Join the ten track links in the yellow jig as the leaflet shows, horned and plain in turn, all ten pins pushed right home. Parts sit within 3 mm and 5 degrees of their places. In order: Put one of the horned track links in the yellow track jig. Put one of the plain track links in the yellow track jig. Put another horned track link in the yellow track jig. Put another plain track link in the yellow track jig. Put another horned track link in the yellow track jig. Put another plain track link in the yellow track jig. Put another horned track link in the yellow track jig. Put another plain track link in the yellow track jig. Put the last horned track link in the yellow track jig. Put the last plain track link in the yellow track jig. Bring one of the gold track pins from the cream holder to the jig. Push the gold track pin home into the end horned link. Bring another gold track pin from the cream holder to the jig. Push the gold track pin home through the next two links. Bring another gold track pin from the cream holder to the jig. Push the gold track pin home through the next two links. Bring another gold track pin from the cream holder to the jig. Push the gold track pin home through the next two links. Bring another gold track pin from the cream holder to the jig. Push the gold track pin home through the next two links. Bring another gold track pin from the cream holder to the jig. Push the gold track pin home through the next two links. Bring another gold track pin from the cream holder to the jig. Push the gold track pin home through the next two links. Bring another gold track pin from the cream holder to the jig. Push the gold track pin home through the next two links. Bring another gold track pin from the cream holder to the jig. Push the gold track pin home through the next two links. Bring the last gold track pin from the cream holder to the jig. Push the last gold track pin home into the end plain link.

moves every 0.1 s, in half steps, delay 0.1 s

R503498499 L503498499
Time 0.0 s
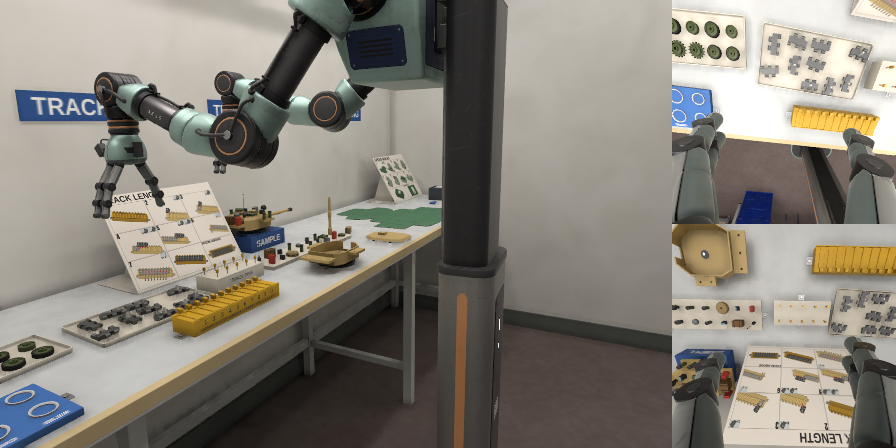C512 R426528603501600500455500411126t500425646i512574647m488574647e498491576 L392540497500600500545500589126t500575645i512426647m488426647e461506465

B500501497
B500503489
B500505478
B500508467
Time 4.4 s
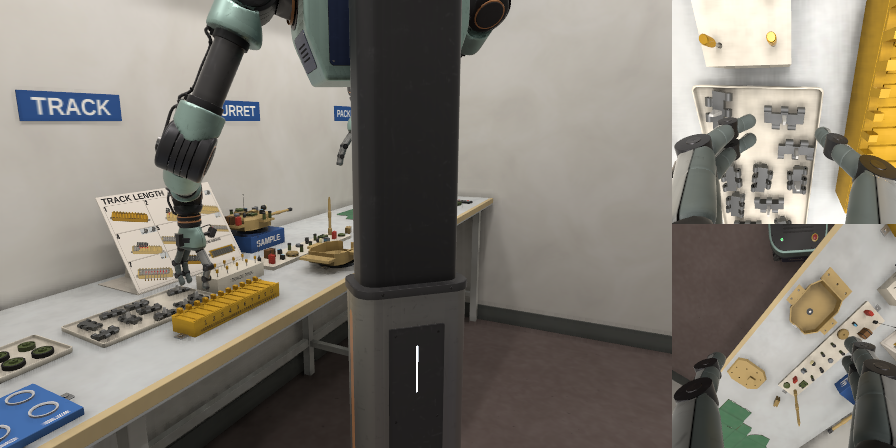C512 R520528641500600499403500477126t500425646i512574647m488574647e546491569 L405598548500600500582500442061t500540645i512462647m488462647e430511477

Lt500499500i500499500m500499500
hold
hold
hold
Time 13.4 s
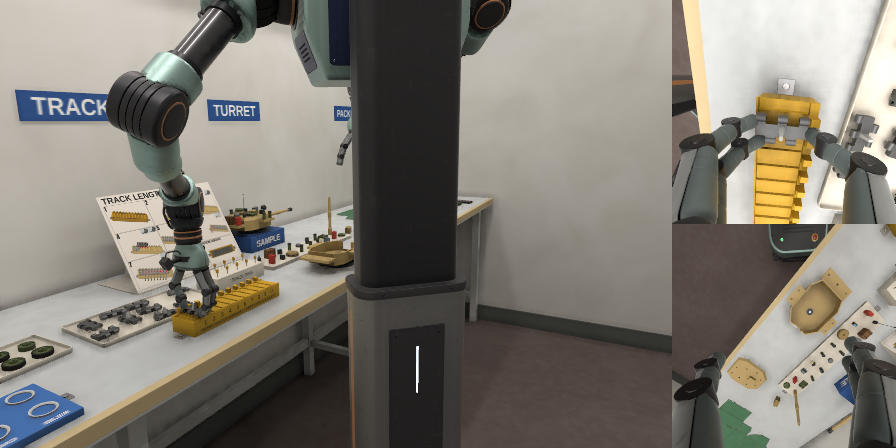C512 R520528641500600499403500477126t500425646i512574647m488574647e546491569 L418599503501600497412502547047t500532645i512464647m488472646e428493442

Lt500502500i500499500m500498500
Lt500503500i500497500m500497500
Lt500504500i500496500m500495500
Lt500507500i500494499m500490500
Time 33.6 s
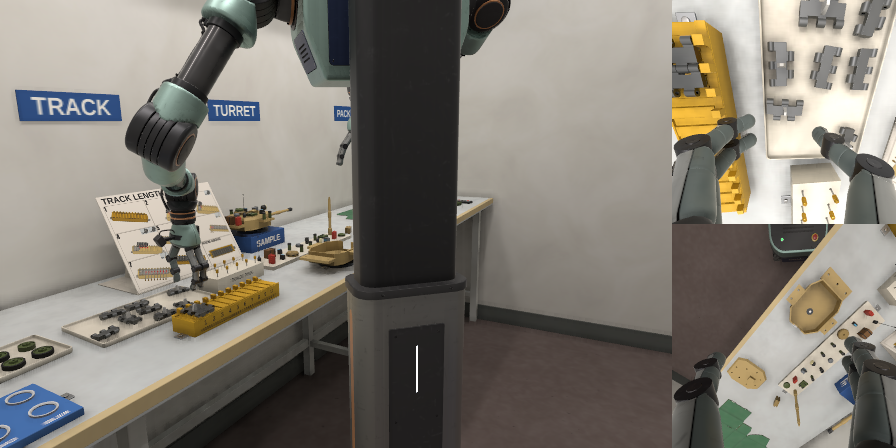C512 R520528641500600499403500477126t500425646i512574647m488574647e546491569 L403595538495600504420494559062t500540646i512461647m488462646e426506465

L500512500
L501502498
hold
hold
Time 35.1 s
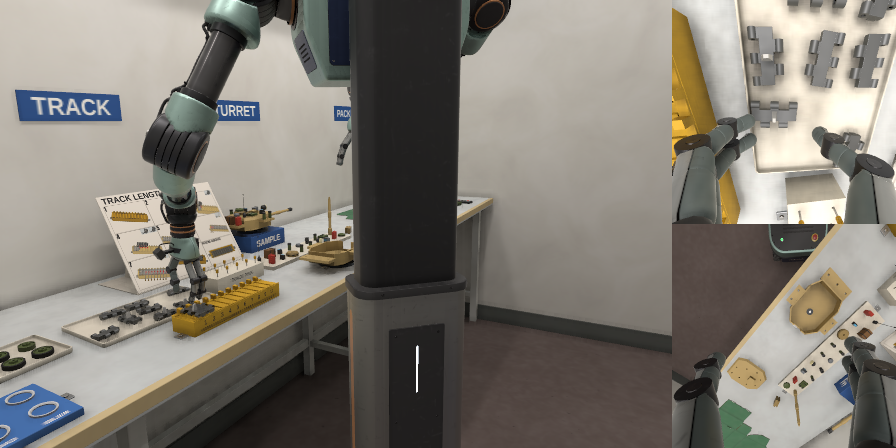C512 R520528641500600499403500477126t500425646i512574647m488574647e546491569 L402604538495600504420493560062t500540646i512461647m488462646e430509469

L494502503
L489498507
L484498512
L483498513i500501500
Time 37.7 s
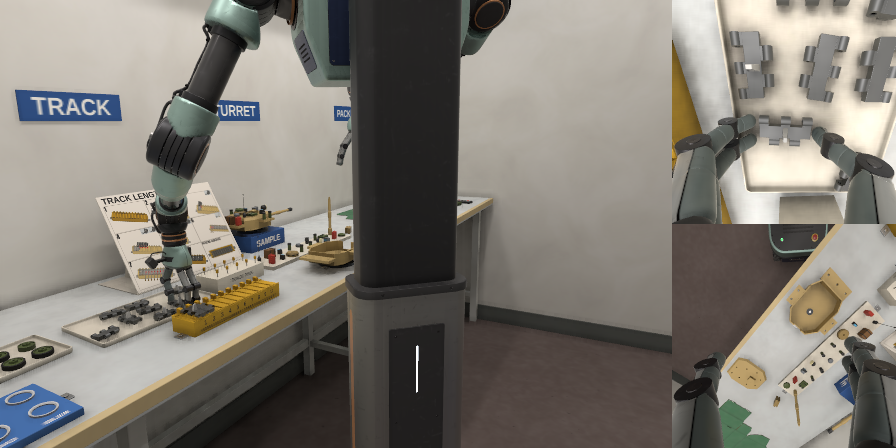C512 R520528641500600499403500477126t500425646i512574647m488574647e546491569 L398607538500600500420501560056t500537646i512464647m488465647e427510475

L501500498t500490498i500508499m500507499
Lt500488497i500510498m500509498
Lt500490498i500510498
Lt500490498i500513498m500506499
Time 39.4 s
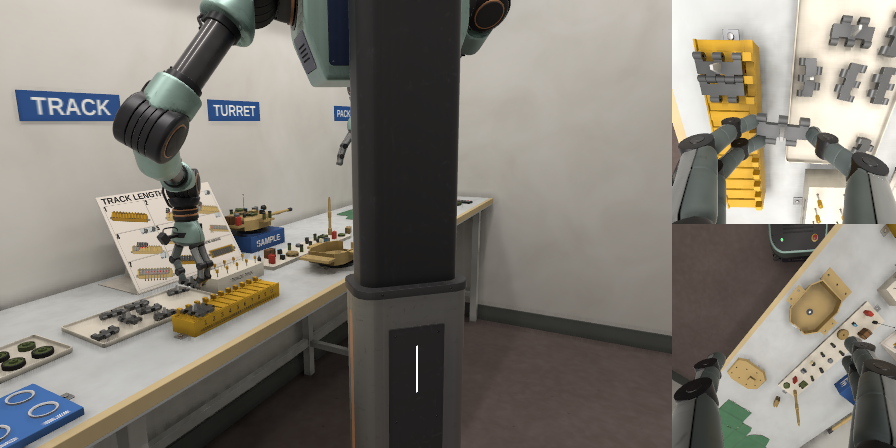C512 R520528641500600499403500477126t500425646i512574647m488574647e546491569 L415590523500600499414501551047t500532645i512465647m488473646e426499450

L558514451499490497500
L531526474
L509526492500498500500
hold
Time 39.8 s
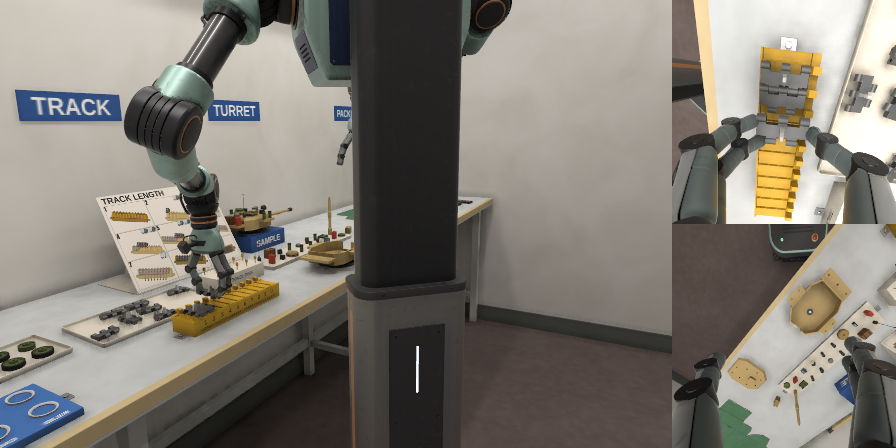C512 R520528641500600499403500477126t500425646i512574647m488574647e546491569 L425595515501600499411502546047t500532645i512465647m488473646e434500446

hold
hold
hold
hold
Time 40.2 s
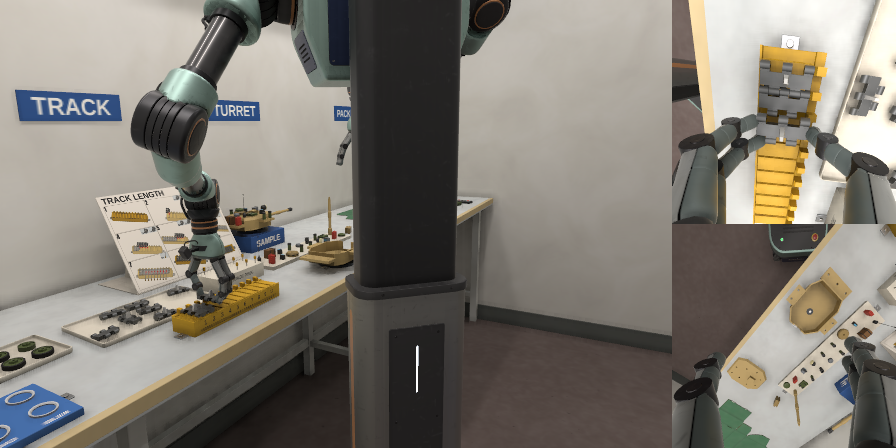C512 R520528641500600499403500477126t500425646i512574647m488574647e546491569 L424596515501600499411501546047t500532645i512465647m488473646e434500446

hold
hold
hold
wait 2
L504500498498500499500
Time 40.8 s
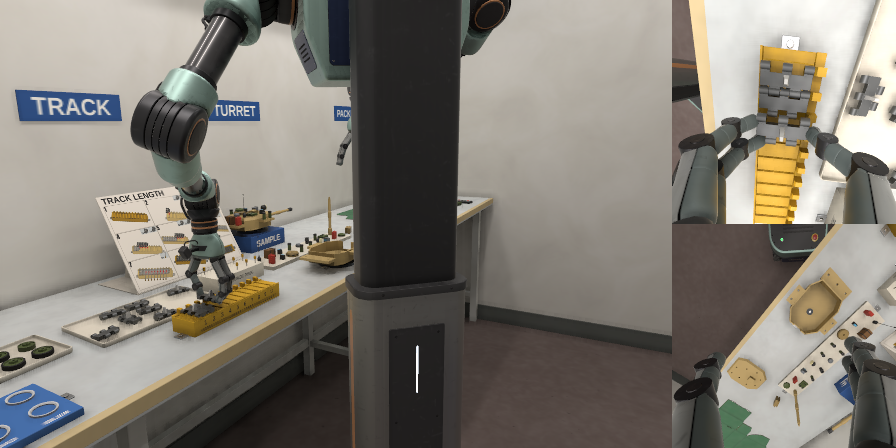C512 R520528641500600499403500477126t500425646i512574647m488574647e546491569 L424596515501600499411501546047t500532645i512465647m488473646e434500446

L504502498496502500500
L504504498
L503504499
L501504498
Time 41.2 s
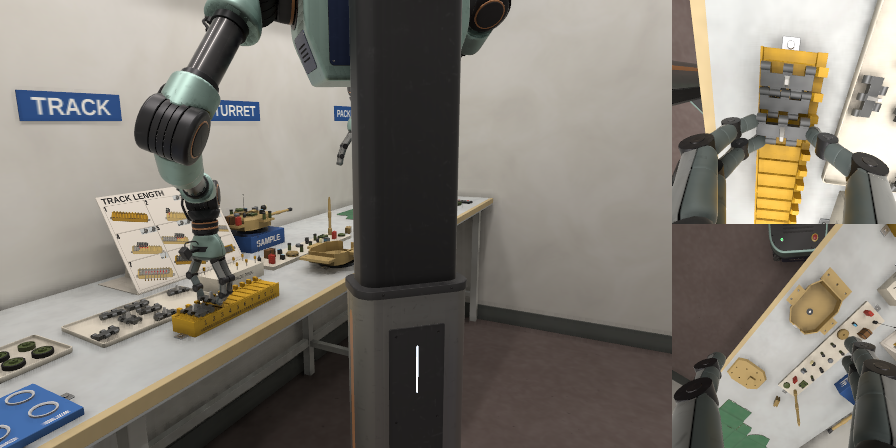C512 R520528641500600499403500477126t500425646i512574647m488574647e546491569 L425597515501600497412503547047t500532645i512465647m488473646e435501447

L500504500
L504502498
L506500497
L504500498
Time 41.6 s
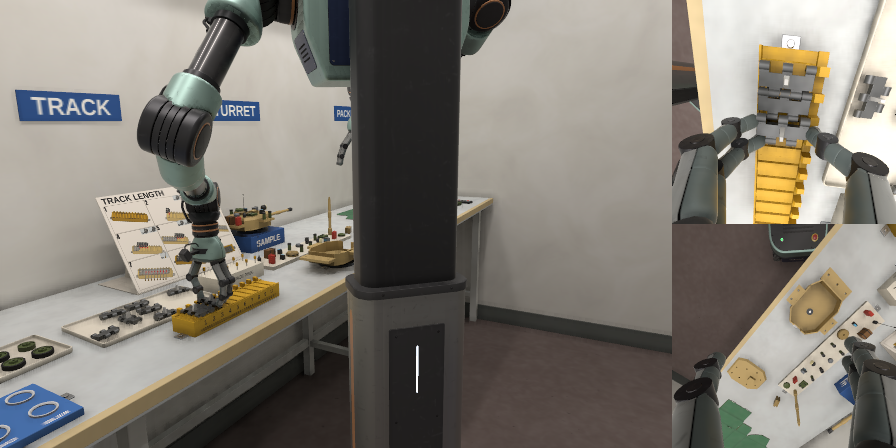C512 R520528641500600499403500477126t500425646i512574647m488574647e546491569 L425598515501600496412503547047t500532645i512465647m488473646e436502447

L501502498
L500504500
L500506500i500515497m500501501
hold
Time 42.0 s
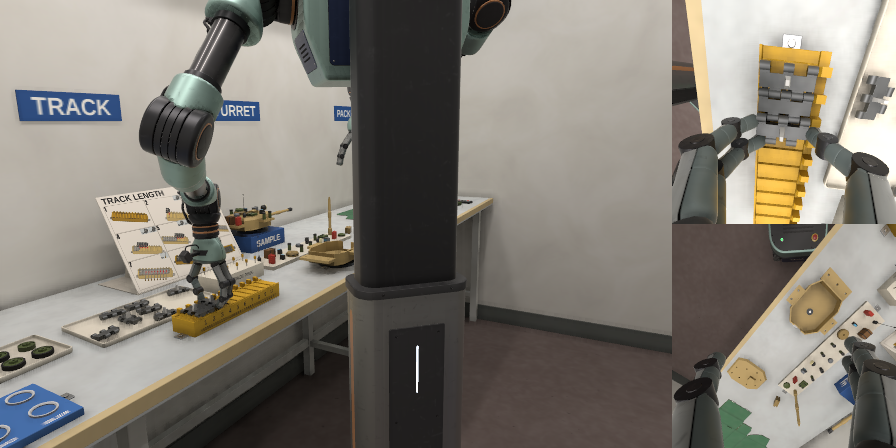C512 R520528641500600499403500477126t500425646i512574647m488574647e546491569 L425599515501600496411503546047t500532645i512465647m488472646e436502448

hold
hold
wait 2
L503492499
L503484499
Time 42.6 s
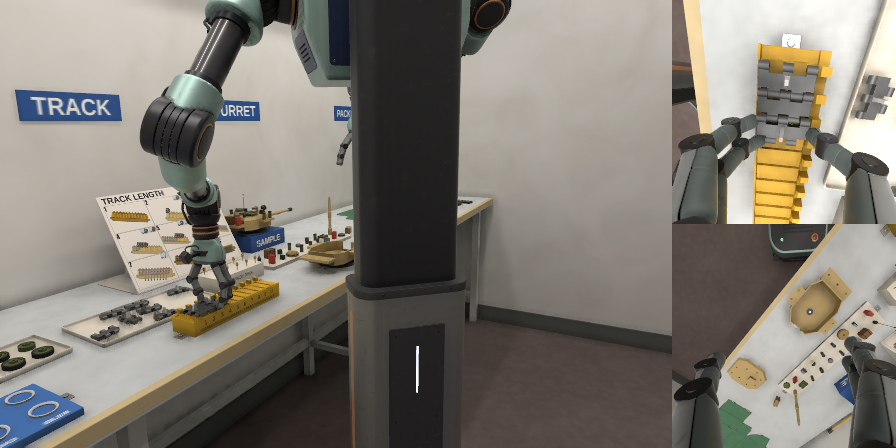C512 R520528641500600499403500477126t500425646i512574647m488574647e546491569 L425598515501600497411502546047t500532645i512465647m488472647e436502447

L503480499
L501480498
L502488497
hold
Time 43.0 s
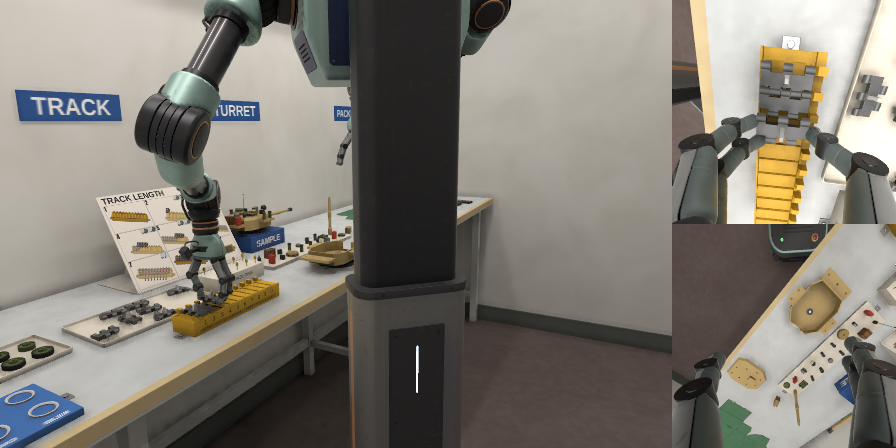C512 R520528641500600499403500477126t500425646i512574647m488574647e546491569 L425595515501600497411503546047t500532645i512465647m488472647e434501446

hold
hold
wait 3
L501500498505500496500
L501502498508500493500
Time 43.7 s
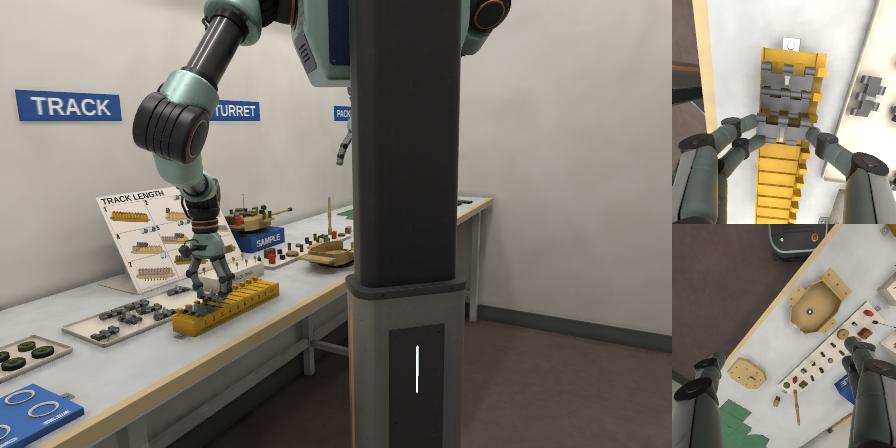C512 R520528641500600499403500477126t500425646i512574647m488574647e546491569 L425596515502600498412503547047t500532645i512465647m488472647e434500446

L500504496506500494500
L501504498
L500504500
L502504501
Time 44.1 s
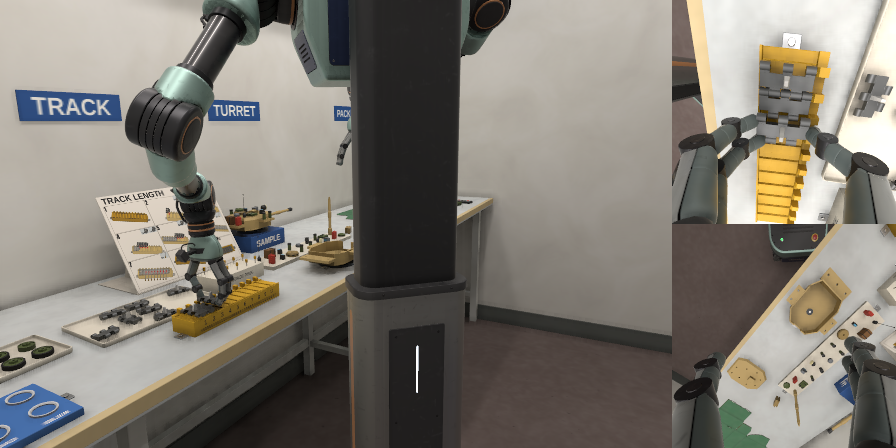C512 R520528641500600499403500477126t500425646i512574647m488574647e546491569 L424597515505600500412504547047t500532645i512465647m488472647e433499446

L504502498
L506500497
L505500496
L501502498
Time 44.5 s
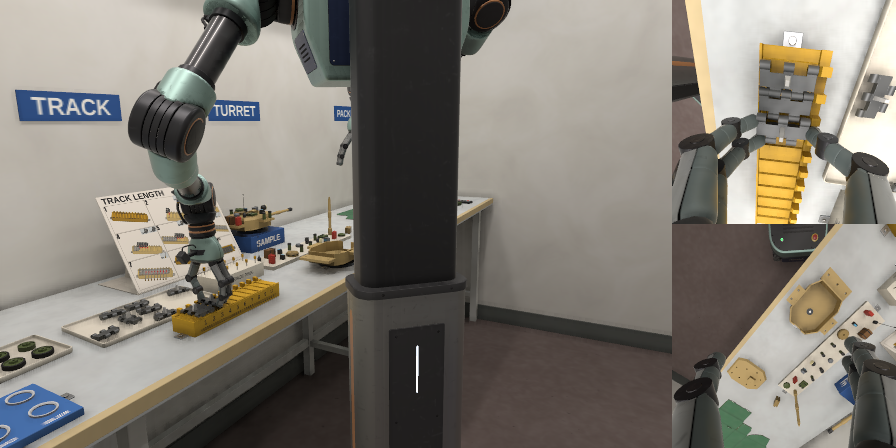C512 R520528641500600499403500477126t500425646i512574647m488574647e546491569 L425598514505600500412504547047t500532645i512465647m488472647e433500446

L500504500
L502506501
hold
hold
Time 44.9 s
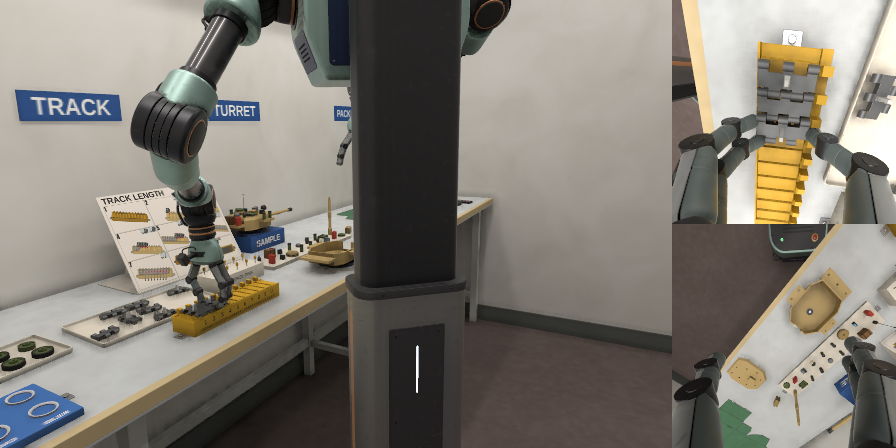C512 R520528641500600499403500477126t500425646i512574647m488574647e546491569 L425599515505600500412504547047t500532645i512465647m488472647e434501446

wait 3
Lt500495500i500508499
Lt500501500i500501500m500501500
Lt500502500i500499500m500498500
Lt500503500i500497500m500497500
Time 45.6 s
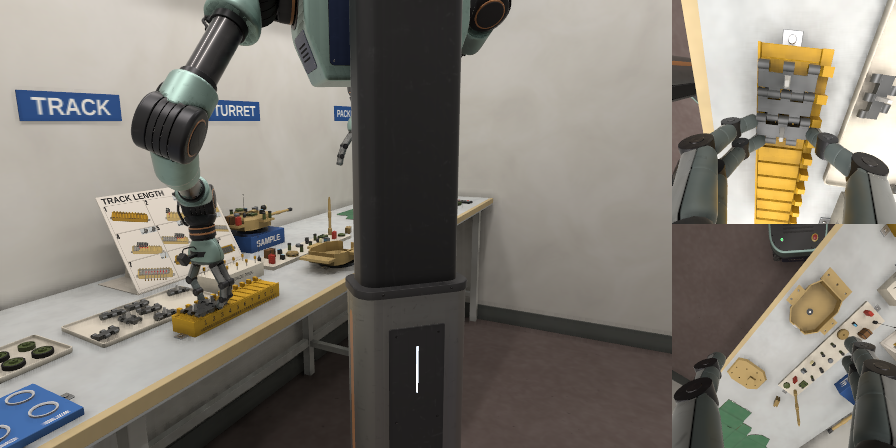C512 R520528641500600499403500477126t500425646i512574647m488574647e546491569 L425599515505600500412504547048t500533645i512464647m488472647e434501446

Lt500504500i500496500m500495500
Lt500507501i500495500m500490500
L501500498t500508501i500498500
Lt500508501i500501500
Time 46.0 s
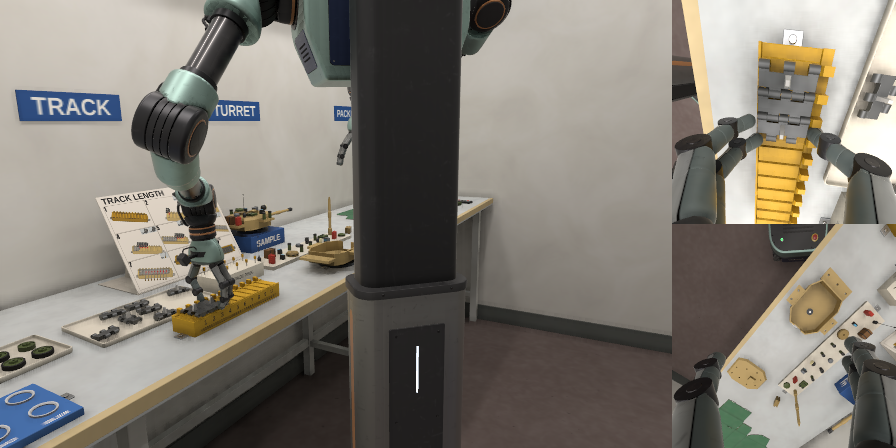C512 R520528641500600499403500477126t500425646i512574647m488574647e546491569 L425599515505600500412504547056t500535645i512459647m488466647e434501446

Lt500507501
hold
L499486497500498500500t500503500
L498464499500494500500t500498500
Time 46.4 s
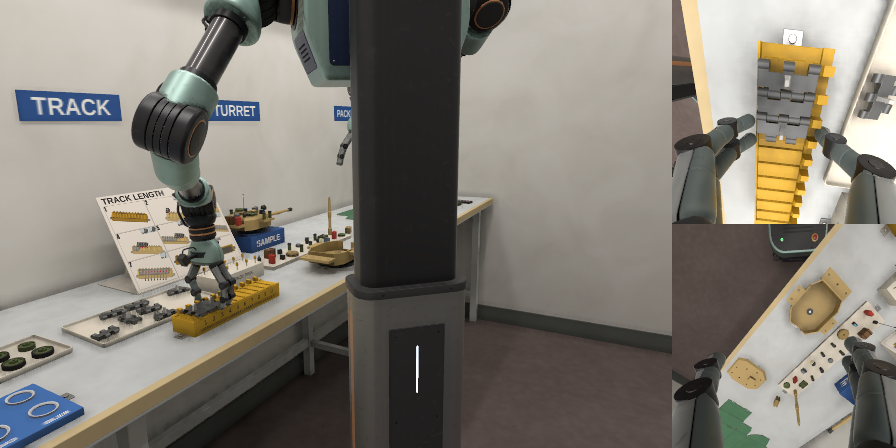C512 R520528641500600499403500477126t500425646i512574647m488574647e546491569 L425599515505600500412504546066t500544646i512461647m488462647e433500446

L492452502500472500500t500496500
L476458509497436501500
L464472514496410500500
L462486518496400500500
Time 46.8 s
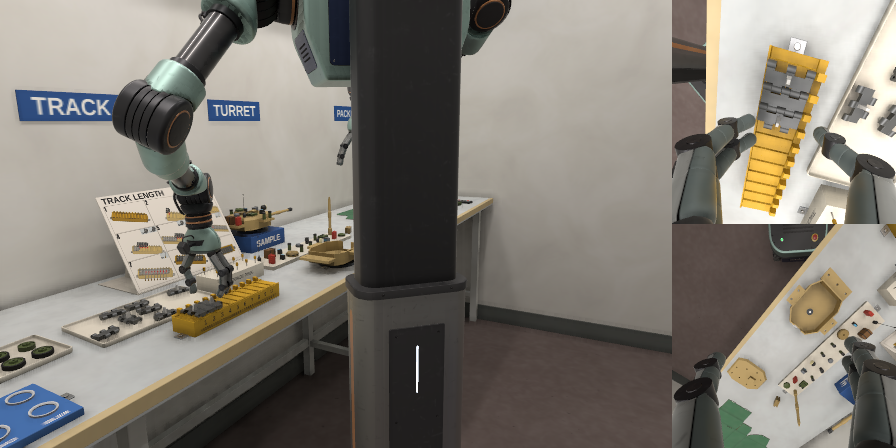C512 R520528641500600499403500477126t500425646i512574647m488574647e546491569 L421591516504600500401504517062t500541646i512461647m488461647e424495446

L462496518496398500500
L461500517497396501500
L462500515497396501500
L462498515495396501500
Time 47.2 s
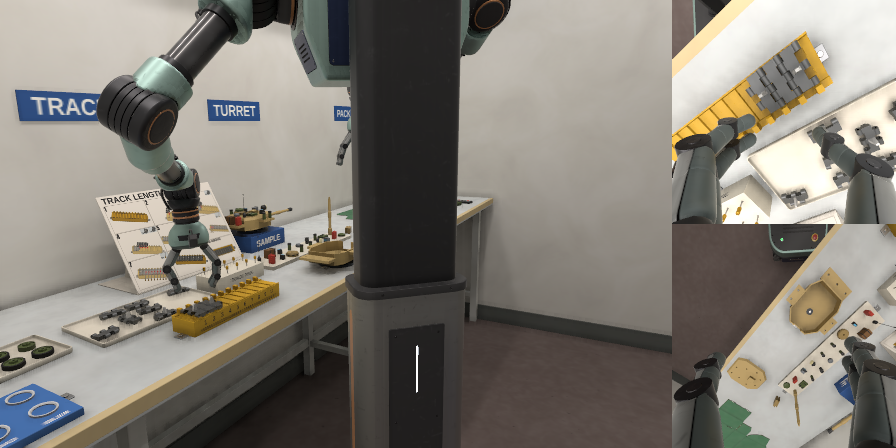C512 R520528641500600499403500477126t500425646i512574647m488574647e546491569 L412590520504600501416504446062t500540646i512461647m488461647e419494450

L462498518496396500500
L461500517497396501500
L462500515497394501500
L461498517496394502500
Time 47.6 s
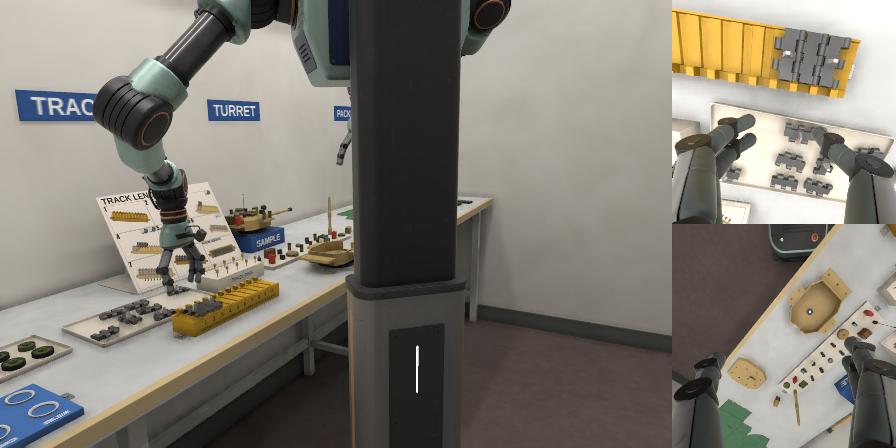C512 R520528641500600499403500477126t500425646i512574647m488574647e546491569 L403590524503600501485501401062t500540646i512461647m488461647e416494455

L462498515496396502500
L461498517497396501500
L461498517497394501500
L461498517499394502500
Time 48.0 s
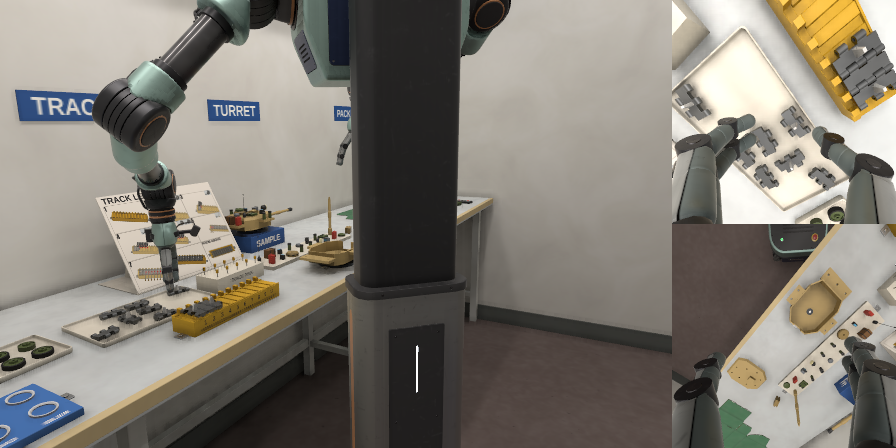C512 R520528641500600499403500477126t500425646i512574647m488574647e546491569 L394591528503600500557499418062t500540646i512461647m488461647e413495460

L462500515499398502500
L461500517499396502500
L463498516497396501500
L463498516499396502500
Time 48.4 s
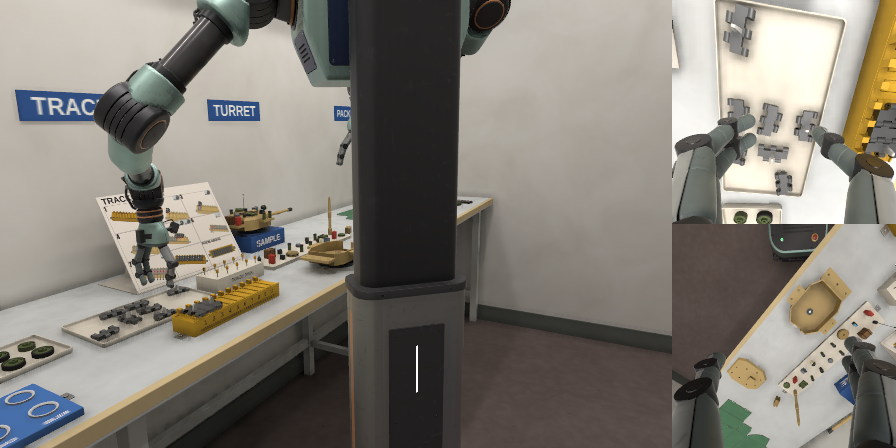C512 R520528641500600499403500477126t500425646i512574647m488574647e546491569 L385591531502600500598498478062t500540646i512461647m488461647e412496465

L461500517499396502500
L461500517499394502500
L463504516499396502500
L463512516499398502500
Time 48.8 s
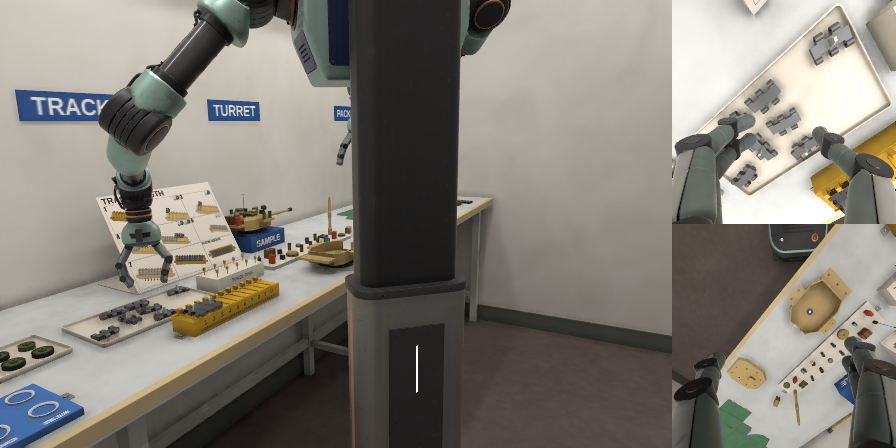C512 R520528641500600499403500477126t500425646i512574647m488574647e546491569 L378591534501600500591499542062t500540646i512461647m488461647e411498472

L469524514499414502500
L479532509499444502500
L492528502499474502500
L498514499
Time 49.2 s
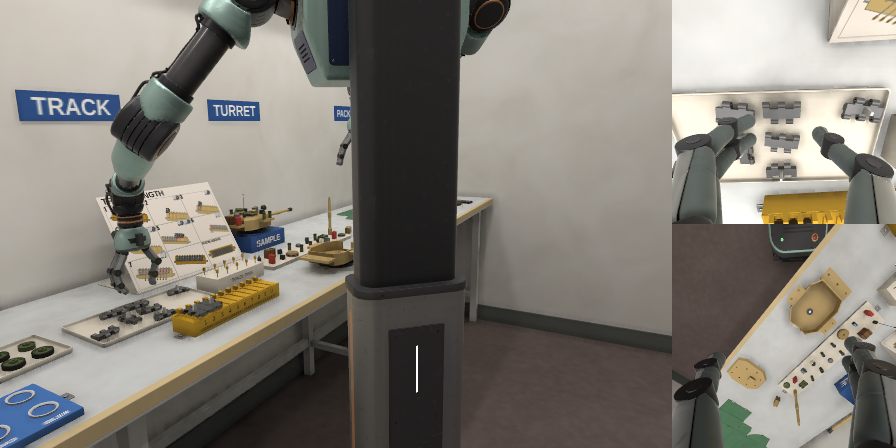C512 R520528641500600499403500477126t500425646i512574647m488574647e546491569 L372597537501600500557500582062t500540646i512461647m488461647e413501480

L502502497501498503500
hold
hold
L503496499
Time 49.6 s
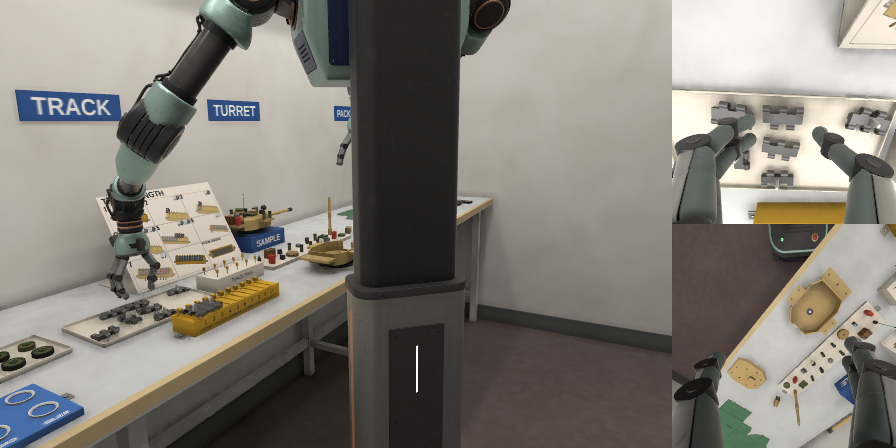C512 R520528641500600499403500477126t500425646i512574647m488574647e546491569 L372598537500600500556500583062t500540646i512461647m488461647e413501480

hold
hold
hold
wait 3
L503516499
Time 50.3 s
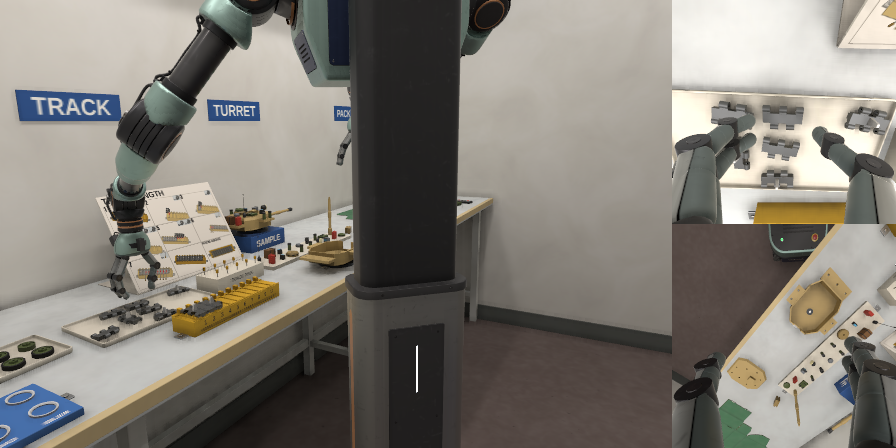C512 R520528641500600499403500477126t500425646i512574647m488574647e546491569 L372598537500600500556500583062t500540646i512461647m488461647e413501480

L502534501
L504540500
L504530500500502500500
L505516503
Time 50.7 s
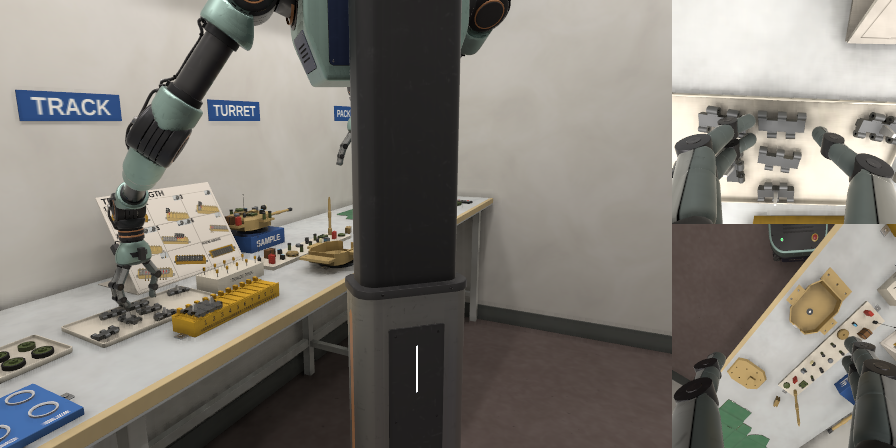C512 R520528641500600499403500477126t500425646i512574647m488574647e546491569 L372606537500600500556500583062t500540646i512461647m488461647e416504486

L506504506
L504502500
L502504497
hold
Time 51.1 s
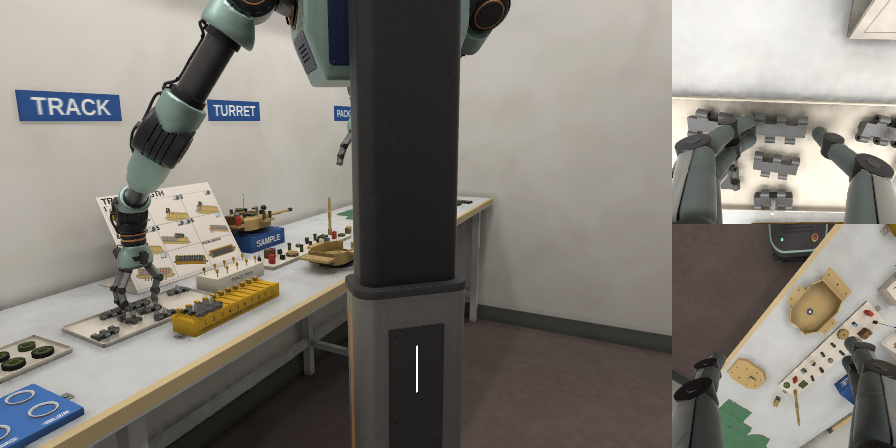C512 R520528641500600499403500477126t500425646i512574647m488574647e546491569 L372607538500600500556500583062t500540646i512461647m488461647e416505488

L501500498
hold
hold
hold
Lt500492500i500508500m500508500
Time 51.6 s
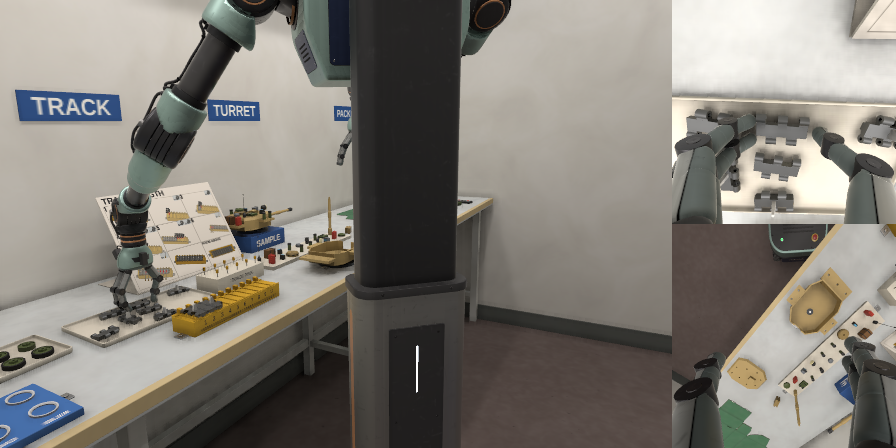C512 R520528641500600499403500477126t500425646i512574647m488574647e546491569 L372607538500600500556500583062t500540646i512461647m488462647e417505488

L501502498t500498500i500501500m500501500
Lt500495499i500505500m500504500
L503502499t500490498i500508499m500508499
Lt500488497i500510498m500510498
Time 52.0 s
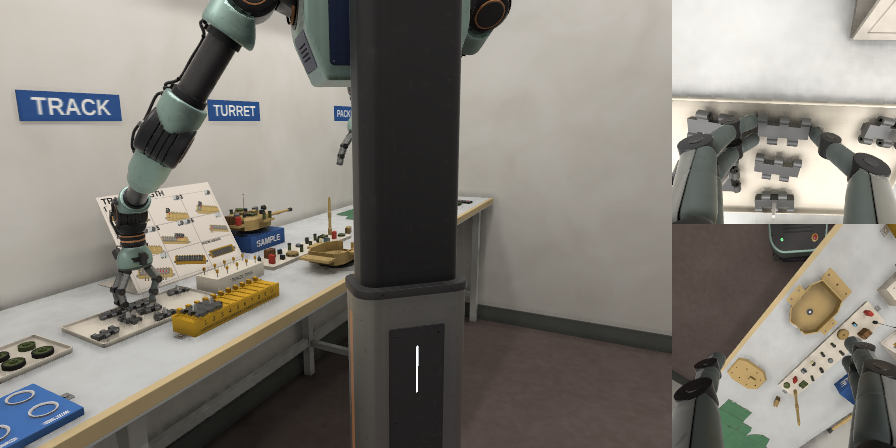C512 R520528641500600499403500477126t500425646i512574647m488574647e546491569 L372607537500600500556501583053t500535645i512464647m488466647e416505488

hold
Lt500490498i500513498m500507499
hold
Li500513499m500504500
Li500514499
Li500513499
L503496499
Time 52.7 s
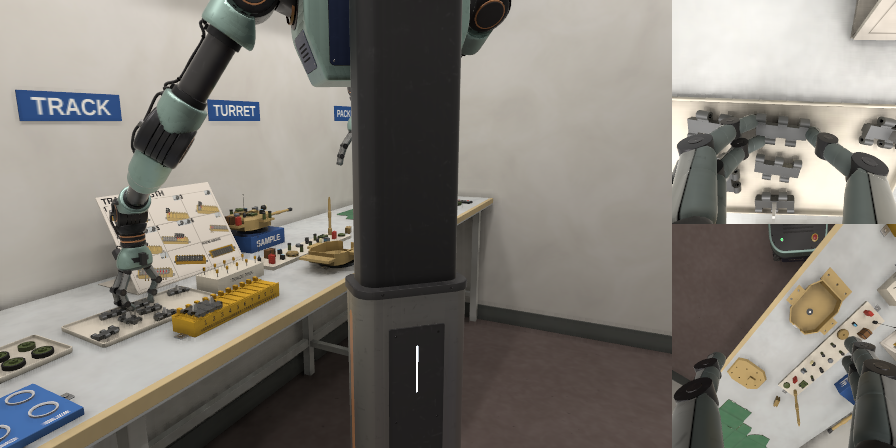C512 R520528641500600499403500477126t500425646i512574647m488574647e546491569 L372608538499600499556501583047t500532645i512464646m488473646e416505488

L504476500
L505450499501504498500
L510426494500524500500
L522418490500550500500
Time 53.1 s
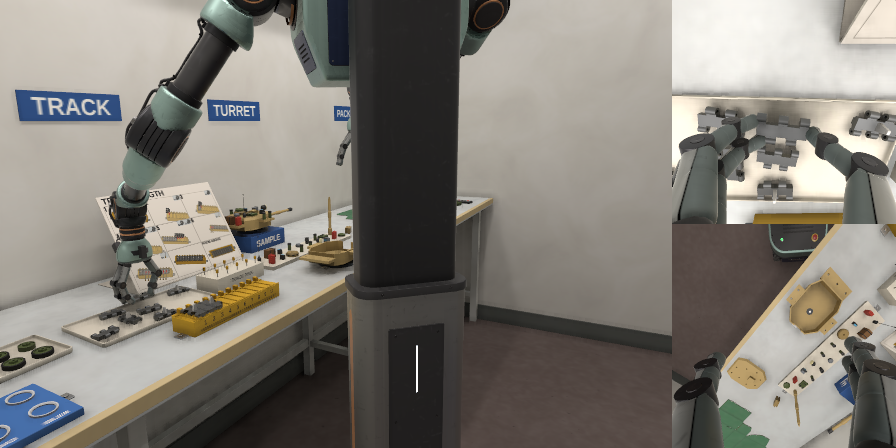C512 R520528641500600499403500477126t500425646i512574647m488574647e546491569 L373597538500600500565501576046t500532645i512465647m488473646e414502480

L537436487501578498500
L546464485501598498500
L547486486501606498500
L547494486500610500500
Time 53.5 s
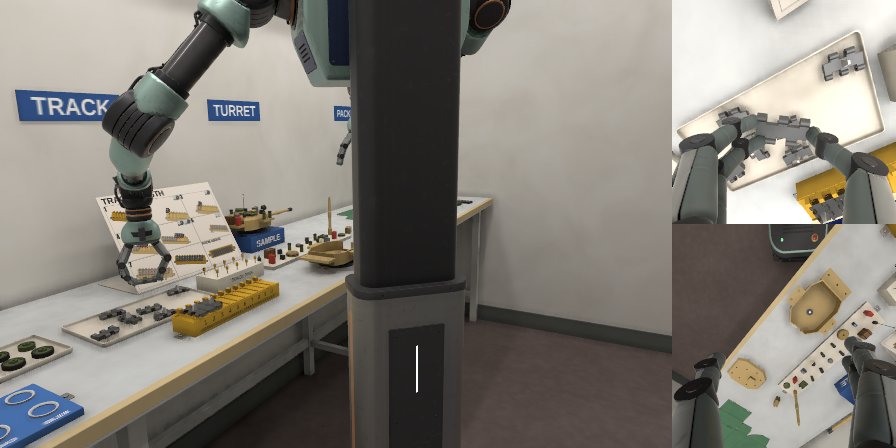C512 R520528641500600499403500477126t500425646i512574647m488574647e546491569 L381590535500600500597500526046t500532645i512465647m488473646e411498470

L547498486498608499500
L548498484498608499500
L548498484501610498500
L548498481501610498500
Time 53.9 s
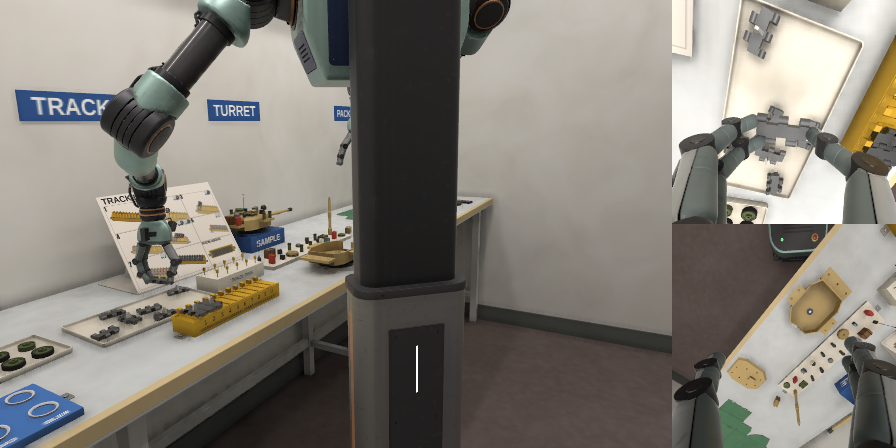C512 R520528641500600499403500477126t500425646i512574647m488574647e546491569 L392591532500600500581500442046t500532645i512465647m488473646e414498464

L547498483501608498500
L548498484499610497500
L547498486498608499500
L547496486500608500500
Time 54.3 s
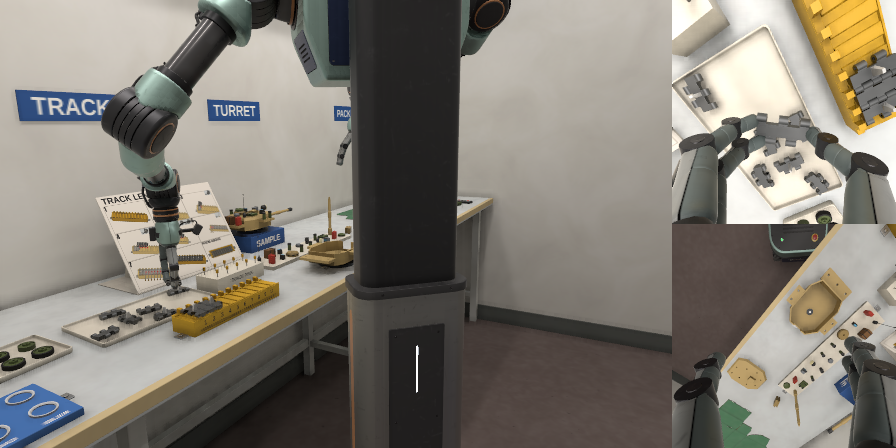C512 R520528641500600499403500477126t500425646i512574647m488574647e546491569 L401591529500600499517499401046t500532645i512465647m488473646e417498459

L547496486501608498500
L548498484501610498500
L547498483501608498500
L547498483501608498500
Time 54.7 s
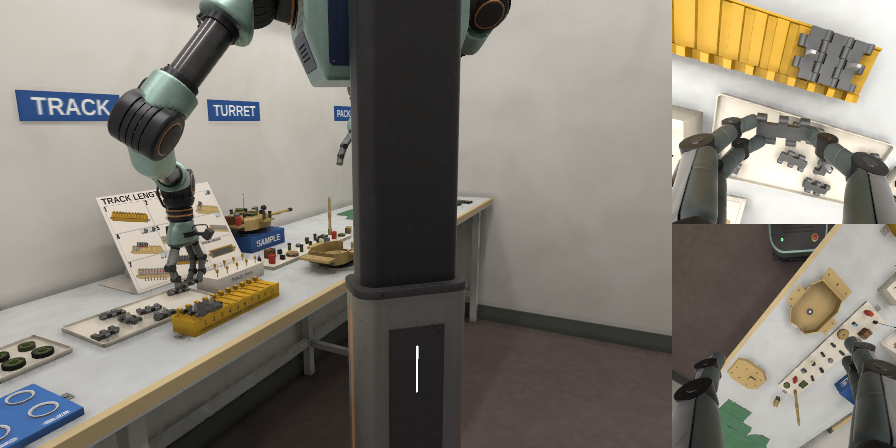C512 R520528641500600499403500477126t500425646i512574647m488574647e546491569 L411590526501600499442500419046t500532645i512465647m488473646e422499455

L548498484501610498500
L547498486501608498500
L548498484500610500500
L546498485500608500500
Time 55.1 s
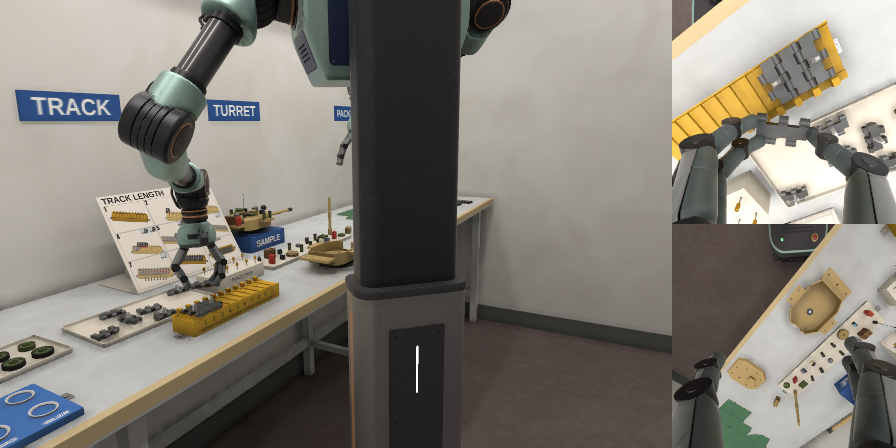C512 R520528641500600499403500477126t500425646i512574647m488574647e546491569 L419591523501600499404500474046t500532645i512465647m488473646e429501451

L547500486501608498500
L545506486501600498500
L532518488501570498500
L518528492500538500500
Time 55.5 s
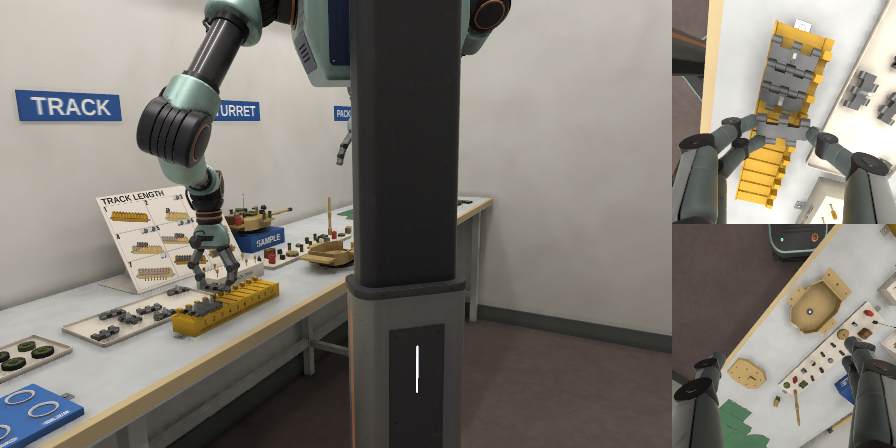C512 R520528641500600499403500477126t500425646i512574647m488574647e546491569 L428593520501600499409502542046t500532645i512465647m488473646e437503448

L506522497500514500500
L503508499500504500500
hold
hold
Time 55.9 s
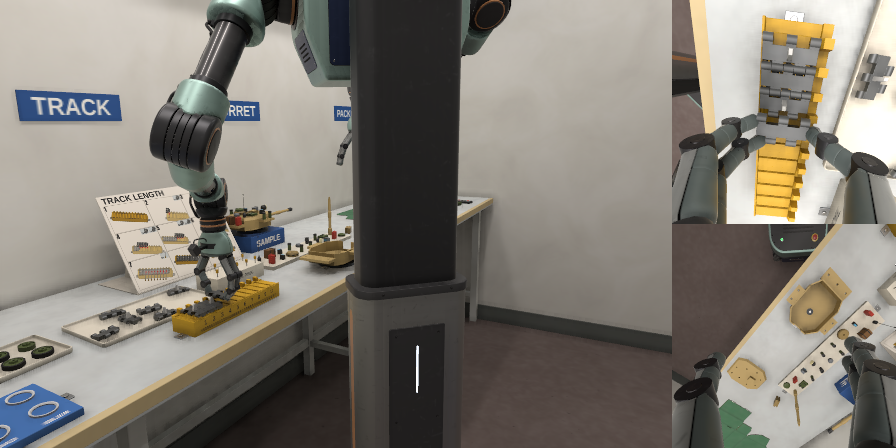C512 R520528641500600499403500477126t500425646i512574647m488574647e546491569 L428596520501600498411502546046t500532645i512465647m488473646e439505449

hold
hold
Li500513498m500504499
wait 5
L503498499497500501500
L503500499496498500500
